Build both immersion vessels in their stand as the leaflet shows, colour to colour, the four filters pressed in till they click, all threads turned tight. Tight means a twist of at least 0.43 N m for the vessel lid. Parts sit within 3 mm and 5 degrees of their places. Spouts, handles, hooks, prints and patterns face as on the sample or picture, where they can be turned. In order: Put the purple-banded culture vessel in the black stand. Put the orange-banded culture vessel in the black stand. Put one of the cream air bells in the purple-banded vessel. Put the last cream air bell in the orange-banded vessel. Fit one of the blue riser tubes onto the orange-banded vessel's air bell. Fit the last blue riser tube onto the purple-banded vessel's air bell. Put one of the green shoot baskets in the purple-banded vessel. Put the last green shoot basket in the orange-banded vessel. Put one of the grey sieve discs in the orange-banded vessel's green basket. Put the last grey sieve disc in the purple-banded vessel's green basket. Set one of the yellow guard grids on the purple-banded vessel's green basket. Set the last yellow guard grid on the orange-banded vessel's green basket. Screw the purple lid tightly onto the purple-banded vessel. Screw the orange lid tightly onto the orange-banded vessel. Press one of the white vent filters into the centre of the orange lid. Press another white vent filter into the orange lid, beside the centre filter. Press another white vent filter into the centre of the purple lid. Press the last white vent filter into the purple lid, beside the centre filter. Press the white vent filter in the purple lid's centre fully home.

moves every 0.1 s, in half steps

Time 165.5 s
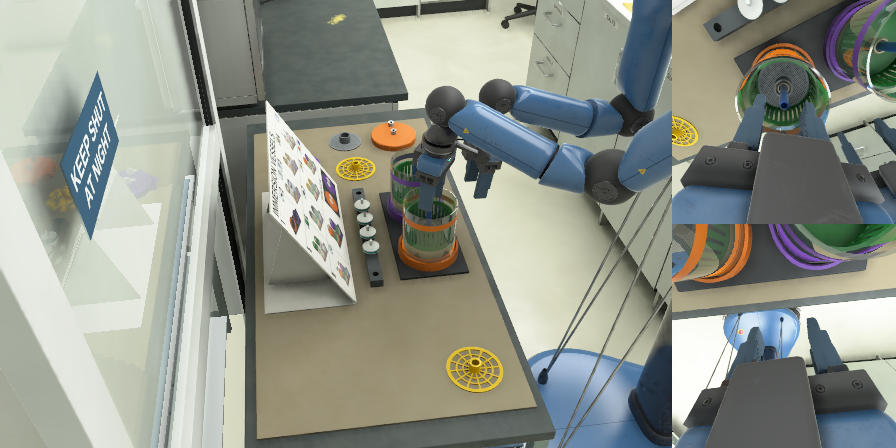C540 R567733551489599500483498598054e650695563 L538718524492600504549500587044e610677483

L515472470501492502500
L526486443502486503500
L534496421501480504500
L541502411500474503500
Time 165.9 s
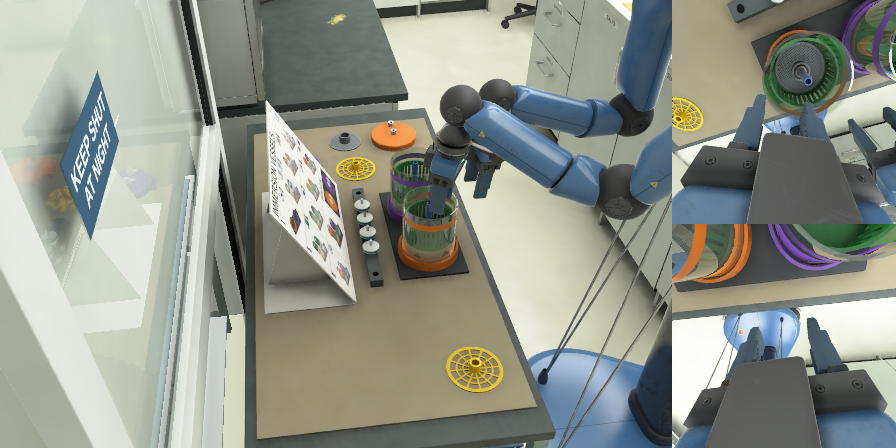C540 R567733552489599500483499598054e650695563 L543714513489599504540500592044e616683476

L544506404500472503500
L544508404500474503500
L544512404498476501500
L544514404497476500500
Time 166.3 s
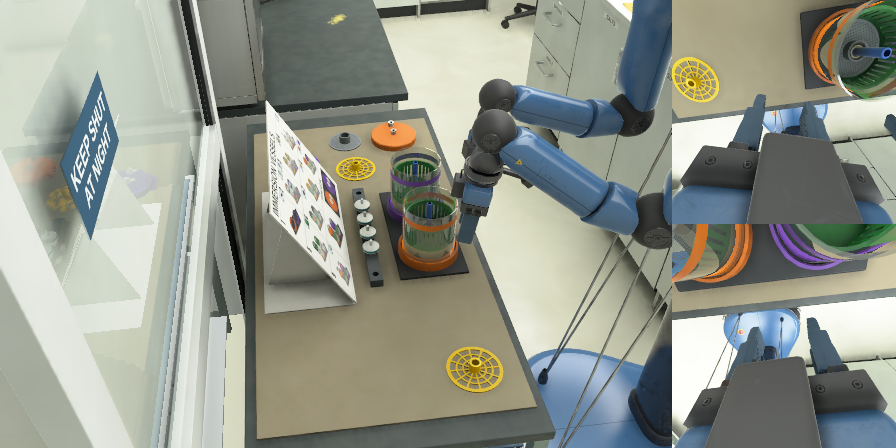C540 R567733551489599500483498598054e650695563 L552716491487599502520501598044e629690466

L544514404497478500500
L544516404497478500500
L544518404497478500500
L544518404497478500500
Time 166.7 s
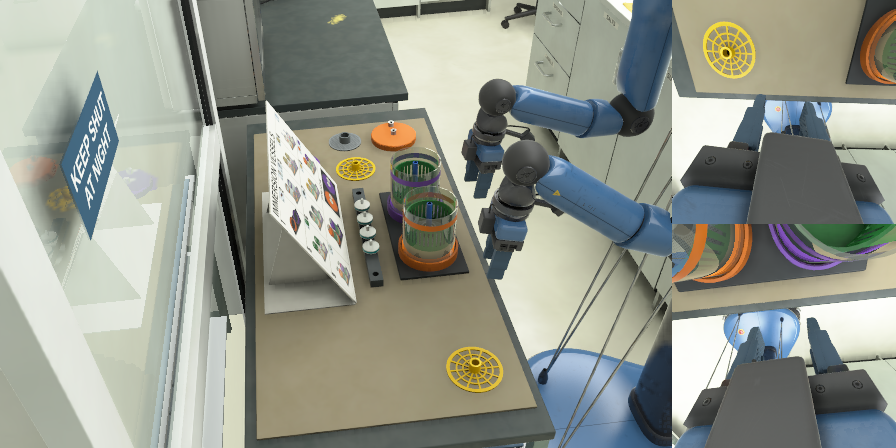C540 R567733551489599500483498598054e650695563 L562719469487599499503502600044e642694458

L542518405497478500500
L542520405497478500500
L544522404497478500500
L544522404499478498500
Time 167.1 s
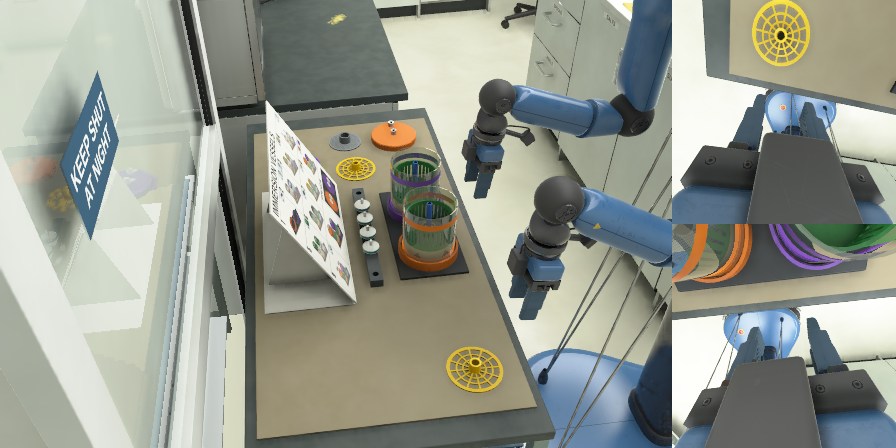C540 R567733551489599500483498598054e650695563 L571724448487599495486503599044e653695455

L542522405498478497500
L542524405496478498500
L542524405497480500500
L543524407497480500500
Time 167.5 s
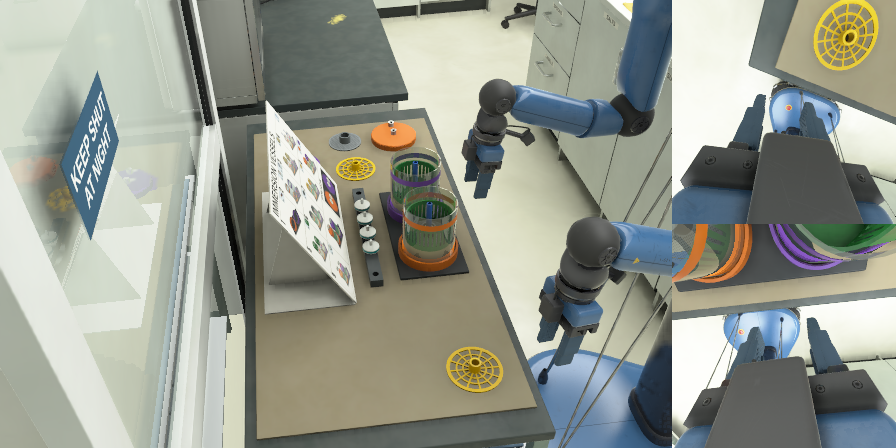C540 R567733551489599500483498598054e650695563 L580728429489599493472504596044e659695456

L542524405497478500500
L544524404500478500500
L544524404500478500500
L541524404497478500500
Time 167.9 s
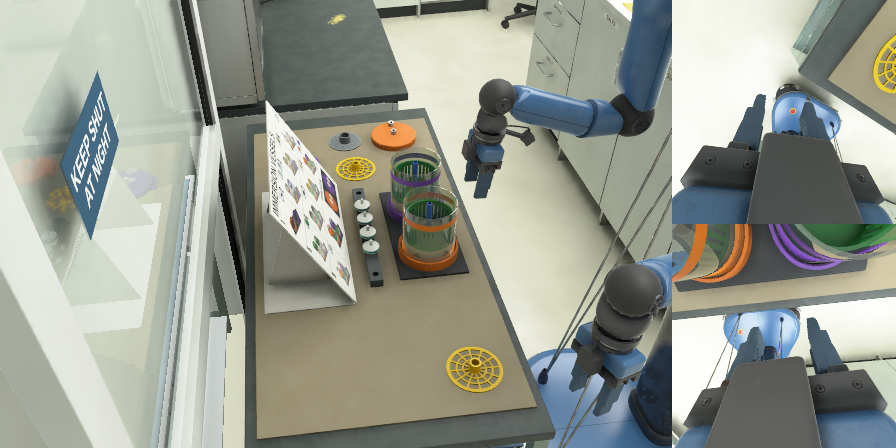C540 R567733551489599500483498598054e650695563 L590734406490599491454503589044e659695457

L541524404497478500500
L541524404498478501500
L540522406497480502500
L538518413497482502500
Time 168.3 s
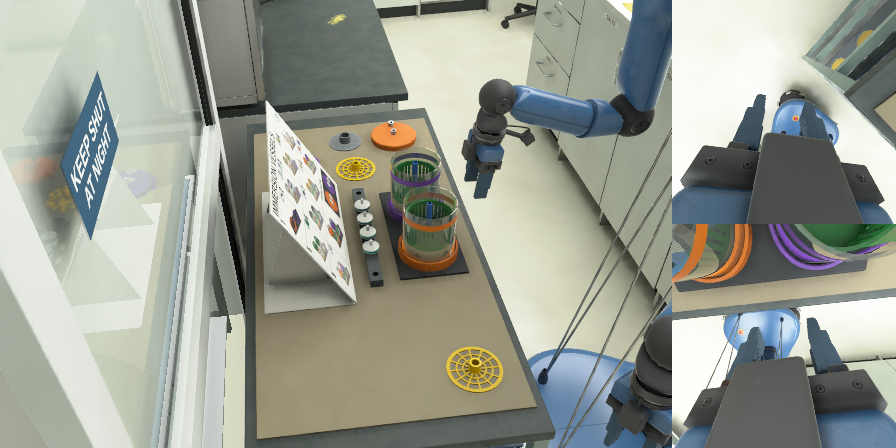C540 R567733551489599500483498598054e650695563 L600739385491599489440503580044e655695452

L531514429498488501500
L520508451498494501500
L510504474
L503500490
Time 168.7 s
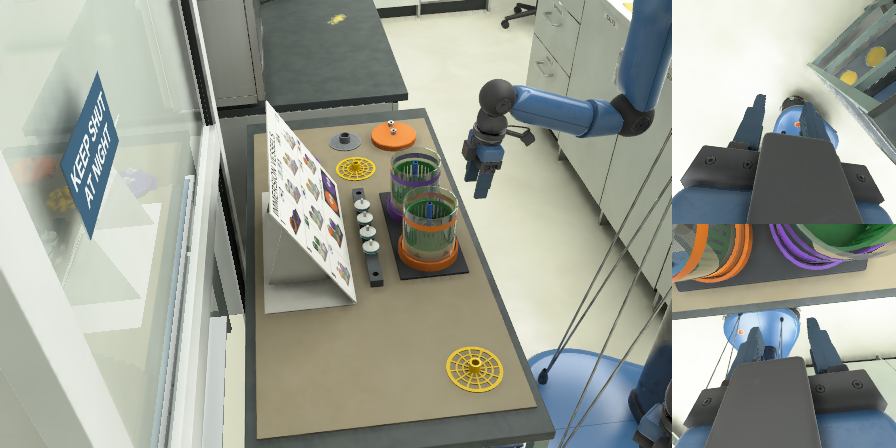C540 R567733551489599500483498598054e650695563 L605742374490599488435503576044e653695448

L499498498499500498500
hold
L500500500
hold
hold
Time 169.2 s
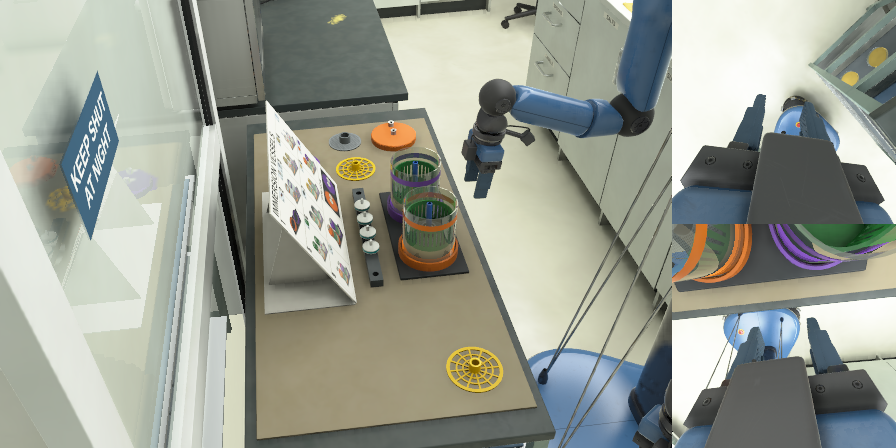C540 R567733551489599500483498598054e650695563 L605741373491599487435504576044e652695448

L500502500
hold
L500500500
hold
hold
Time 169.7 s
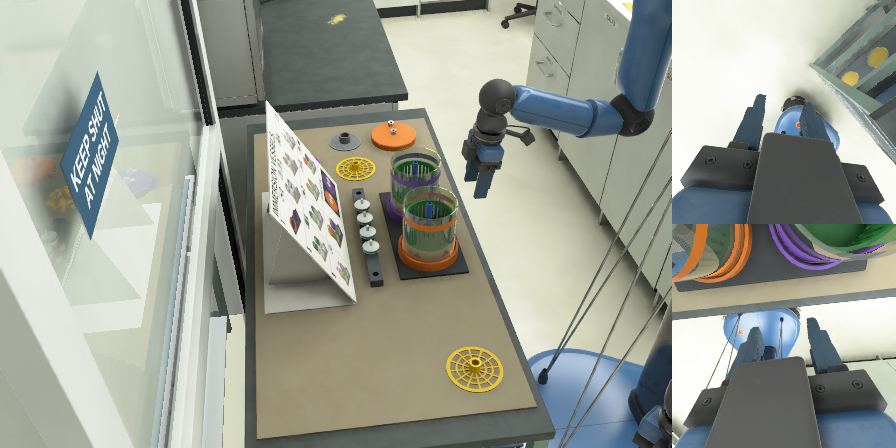C540 R567733551489599500483498598054e650695563 L605742373491599487435504576044e652695448

B500498500
B502492500
B503484500
B505476500
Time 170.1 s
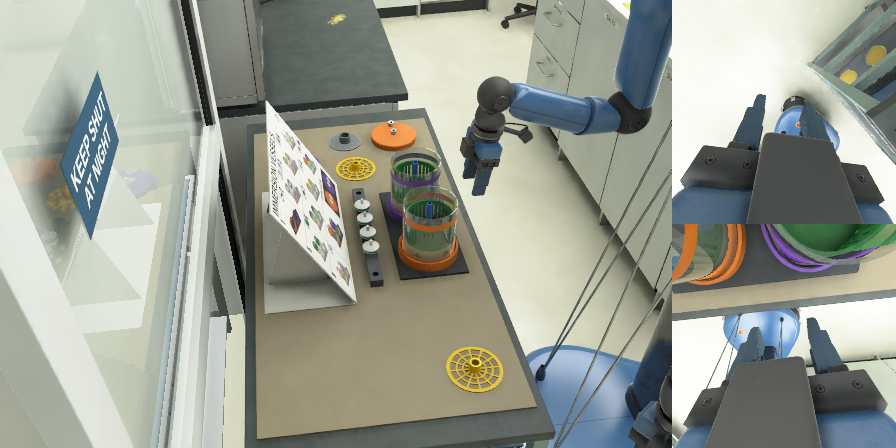C540 R566732555489599500483498598054e649695567 L603742377491599488435503576044e651695451

L498496507 B506468500
B508460500
B510453500
B511448500
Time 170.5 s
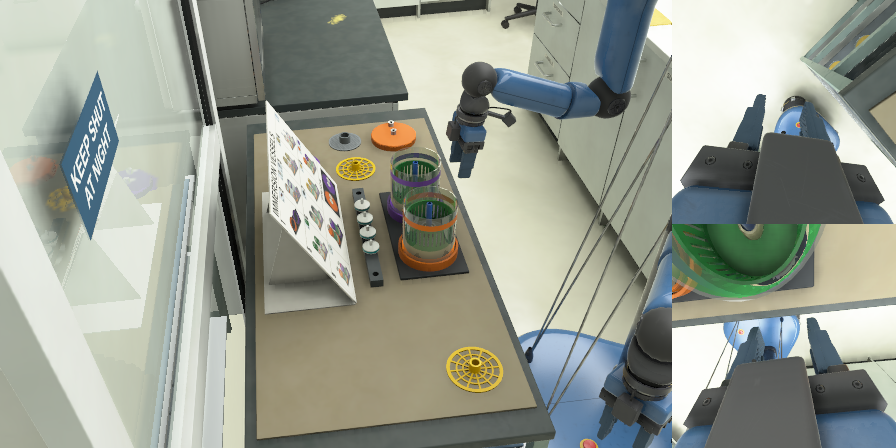C540 R560733574489599500483498598054e644695583 L598742396491599488436504576044e646695467

B511444500
B512440500
B513437500
B513435500
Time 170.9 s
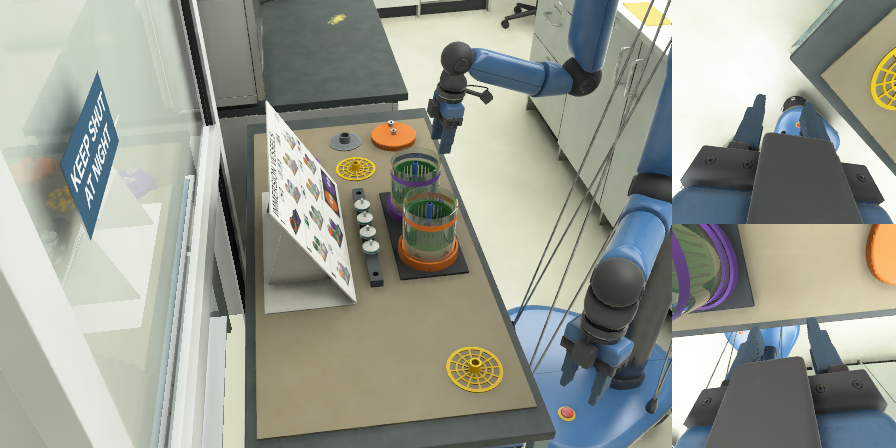C540 R552733601489599500483498598054e636695609 L589742422491599488435504576044e638695493

B513433500
B514433500
B514434500
B513436500
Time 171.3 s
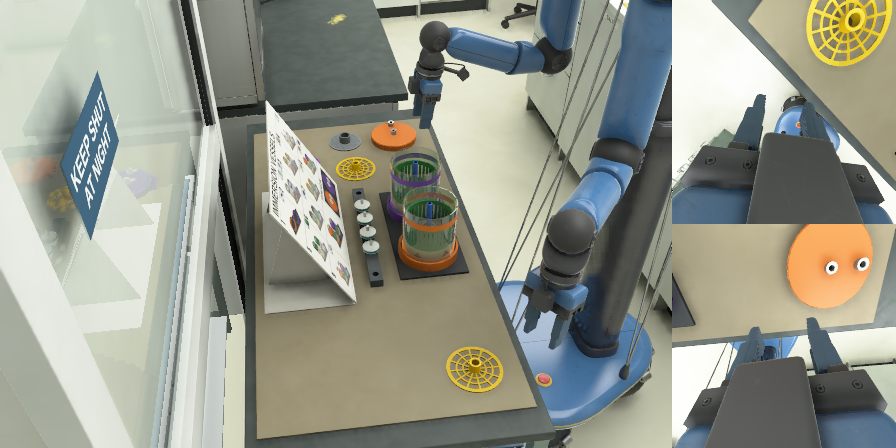C540 R543733630489599500483499598054e627695639 L580742452491599487436504576044e629695523

B512439500
B512443500
B511448500
B509453500
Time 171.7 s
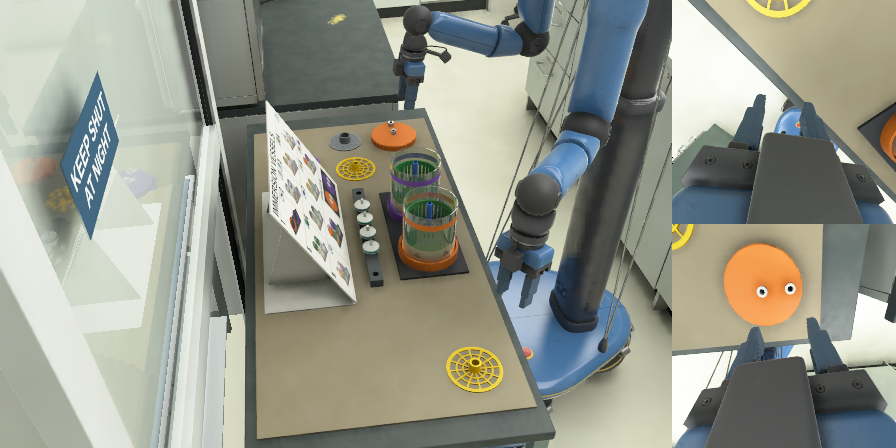C540 R535733655489599499483499598054e619695664 L573742476491599487435504576044e621695548

B508459500
B507467500
B505474500
B503482500
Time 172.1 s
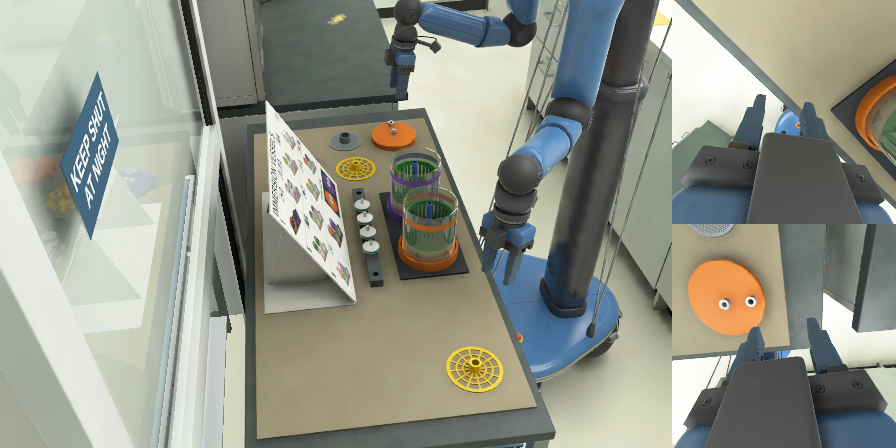C540 R531733669489599499483499598054e614695679 L569742490491599487435504576044e617695563

B502490500
hold
hold
hold
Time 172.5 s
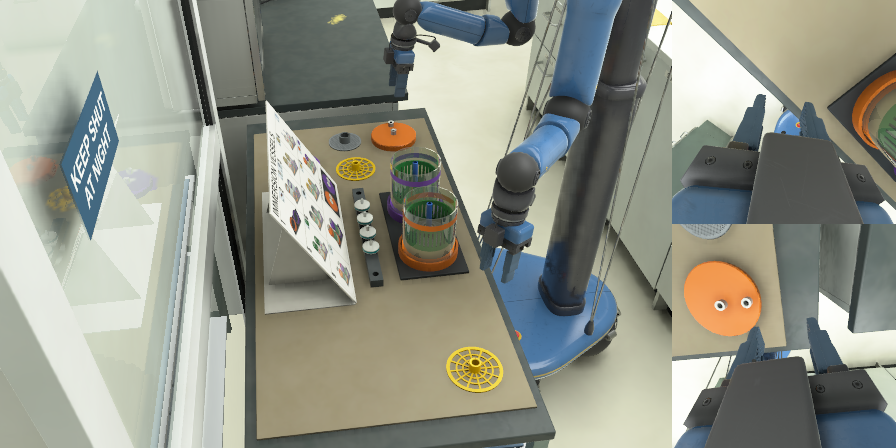C540 R531733669489599500483498598054e614695681 L569742491491599487435504576044e616695565

hold
hold
hold
R491504495
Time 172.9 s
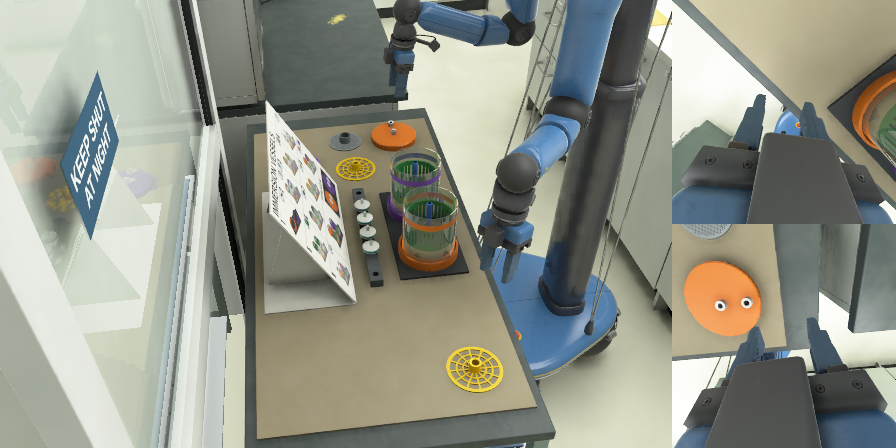C540 R531733669489599500483498598054e614695681 L568742491491599487436504576044e616695565

R476508483500498500500
R457514468500494497500
R439520456501492494500
R428526448502490493500
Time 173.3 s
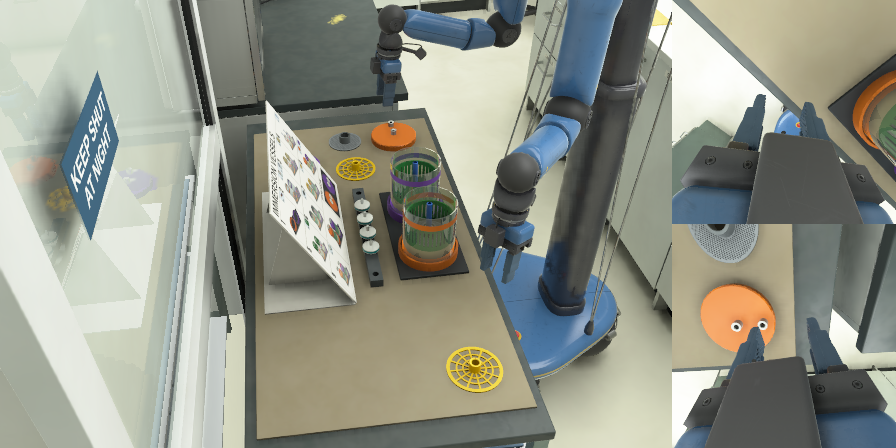C540 R520737662492600500478498598054e603695679 L569742491491599487435504576044e616695565

R421530446502488493500
R420528444499488493500
R422526444499488493500
R428526448501488494500
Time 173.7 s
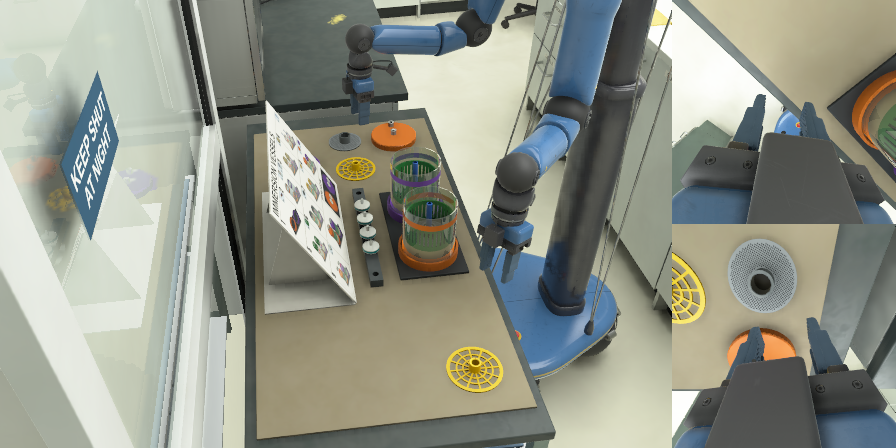C540 R502744650498600500469499595054e582690673 L568742491491599487435504576044e616695565

R434522453499488496500
R453516466
R471510480499496498500
R488504492
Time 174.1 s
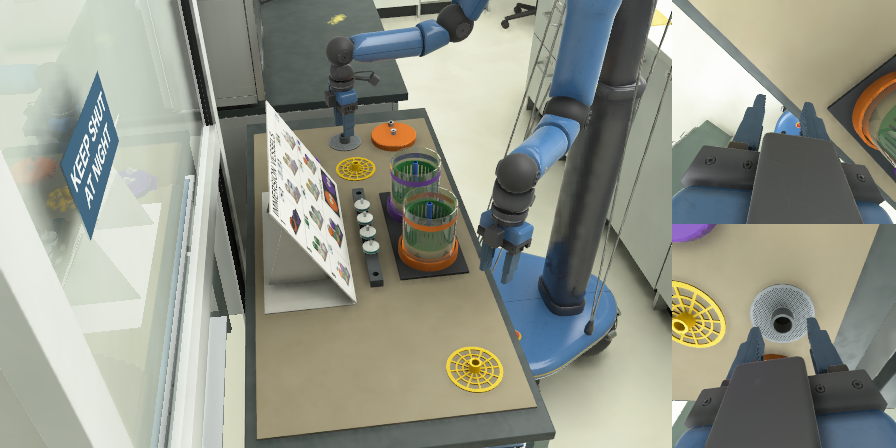C540 R493747643501600500464500593054e569684667 L568742491491599487435504576044e616695565

R496498498
hold
hold
hold
hold
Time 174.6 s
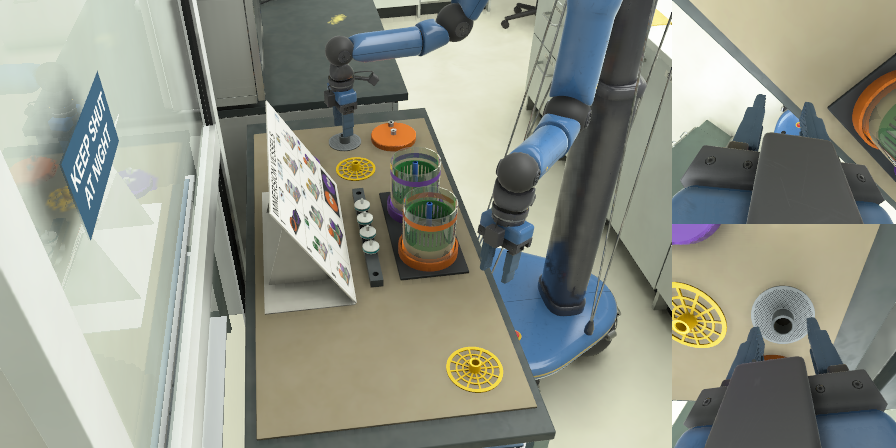C540 R493747643500600500464500593054e568683667 L569742491491599487435504576044e616695565

R500502500
R502502499
hold
hold
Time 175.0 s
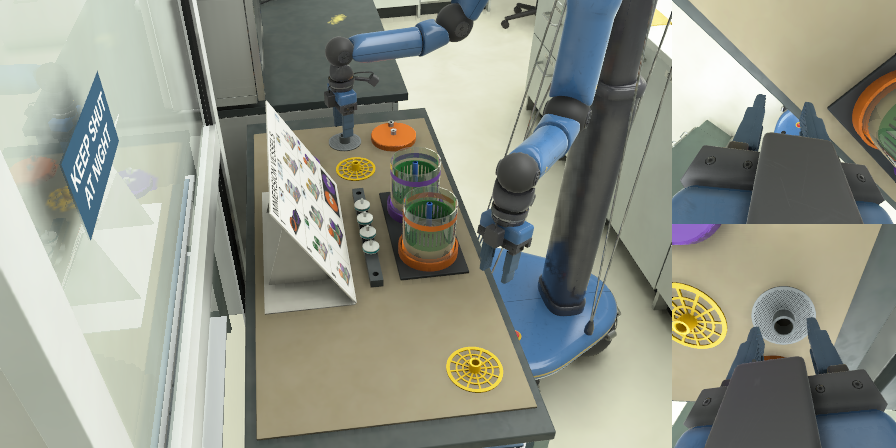C540 R493747643500600500464500593054e568683667 L568742491491599487435504576044e616695565

hold
R503508500
R503518500
R503524500
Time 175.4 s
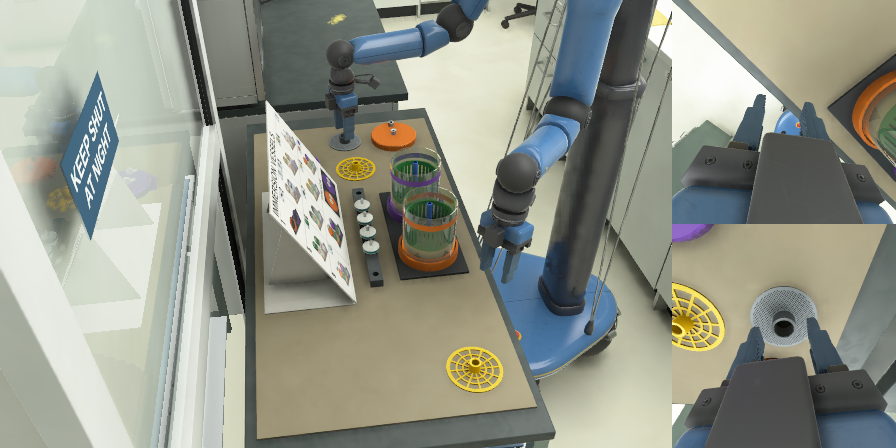C540 R493750643500600500464500593054e569684667 L568742491491599487435504576044e616695565

R500522500
R500518500
R500512500
R500508500
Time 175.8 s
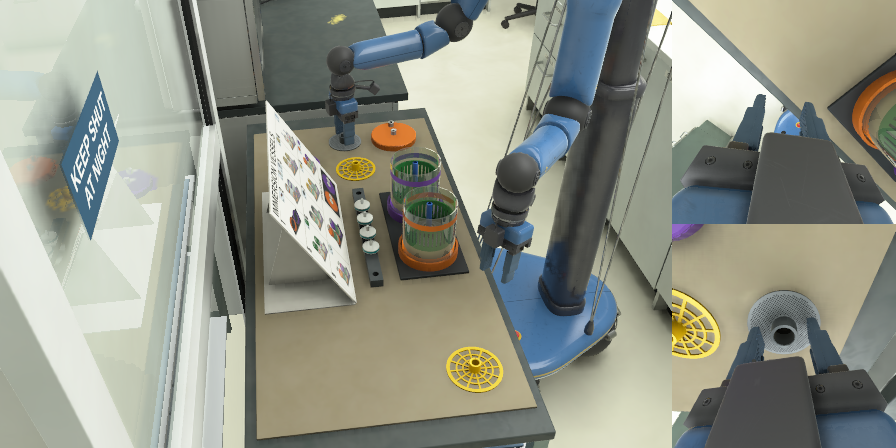C540 R493753643500600500464500593054e568683667 L568742491491599487435504576044e616695565

R500506500
hold
hold
R500500500501500502460
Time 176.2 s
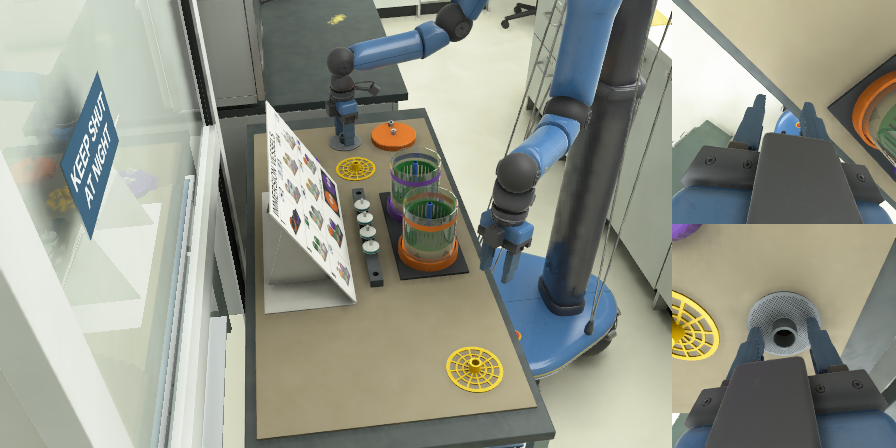C540 R493754643500600500464500593054e568683667 L568742491491599487435504576044e616695565

R500500500501500502460
R502498499500500500460
hold
R500500500
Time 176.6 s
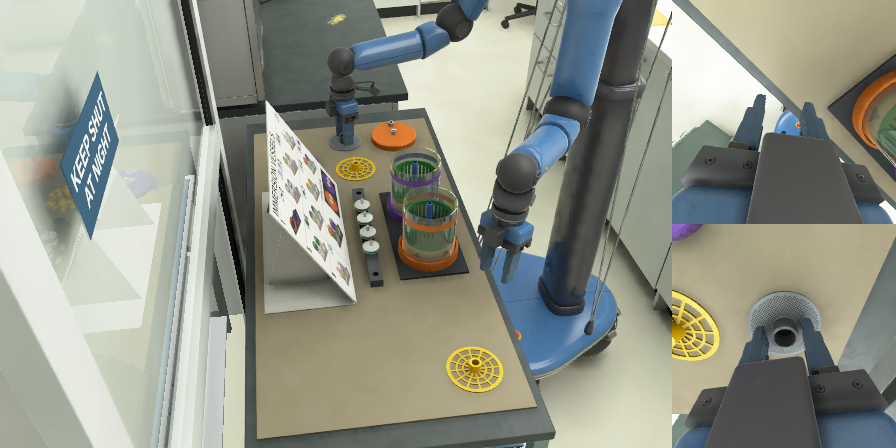C540 R493754642500600500464500593036e568683667 L568742491491599487435504576044e616695565

R500500500500500500460
R500500500500500500469
hold
R500498500
R500486500
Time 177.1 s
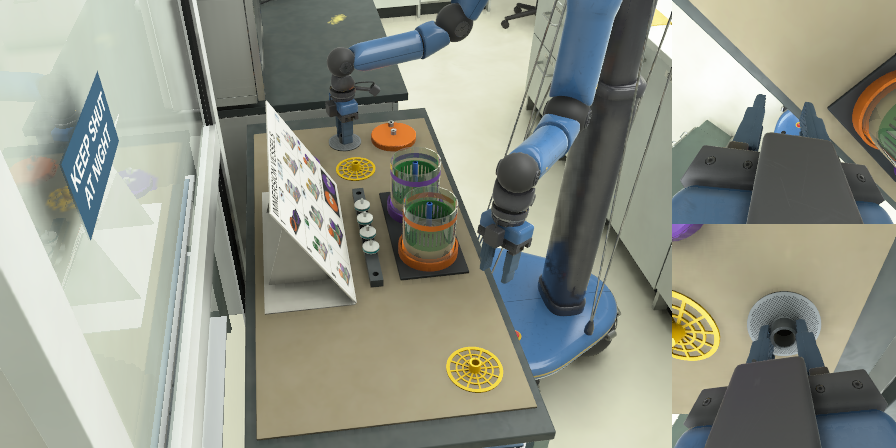C540 R493754642500600500464500593030e568683667 L568742491491599487435504576044e616695565

R503470498
R511450481500494500500
R520436464500488500500
R527428448500484500500
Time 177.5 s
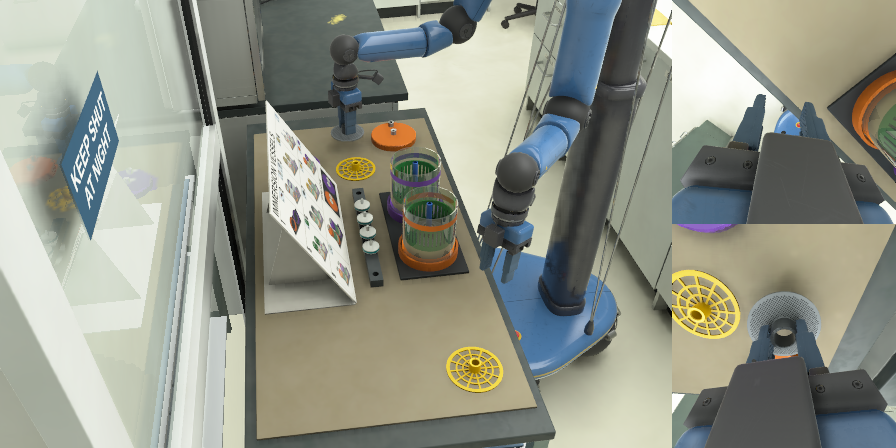C540 R496742637499600500458500591030e571684666 L568742491491599487435504576044e616695565

R534428434500482500500
R538434429500480500500
R538440426500480500500
R541444424499480498500
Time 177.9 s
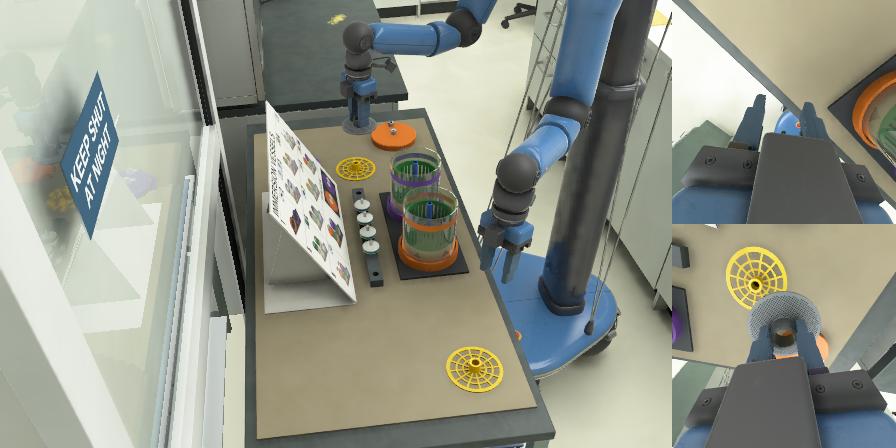C540 R504727621499600500445499584030e573684660 L568742491491599487435504576044e616695565

R542448421499482498500
R544454417500482500500
R545458415500480500500
R545462415497480500500
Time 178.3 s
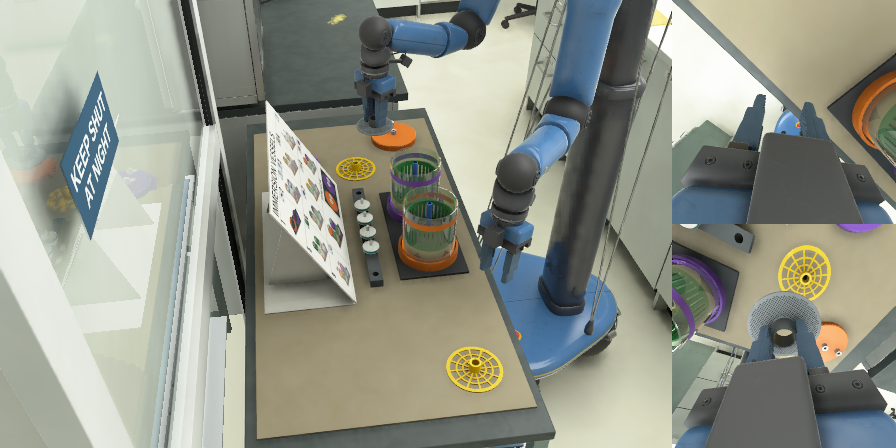C540 R514717602499600500433499574030e574682652 L568742491491599487435504576044e616695565

R547468414497482500500
R547474411500482500500
R549480410500480500500
R547486409499478498500
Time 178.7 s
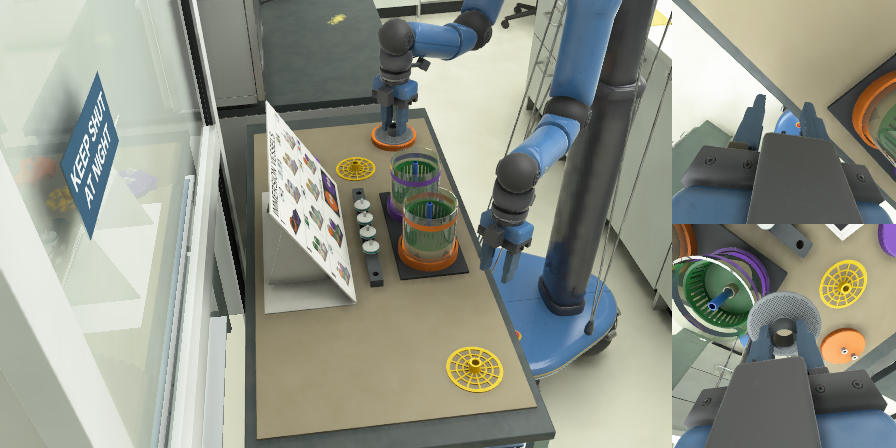C540 R524712582499600499423500564030e575678641 L568742491491599487435504576044e616695565

R546492410499478498500
R545502418502480499500
R539512430502480499500
R525516454500486500500
